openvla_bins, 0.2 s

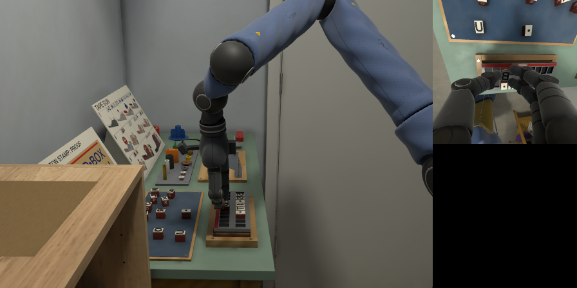R 5 131 1016, 7 89 45, 7 -45 89, 13, tips 0 -18 177, 15 18 178, -15 17 178. Base. Camera 523, -1 -96 -29

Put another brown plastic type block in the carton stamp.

135 131 129 131 124 125 0 128 128 128 128 128 128 128 128 128 128 128 128
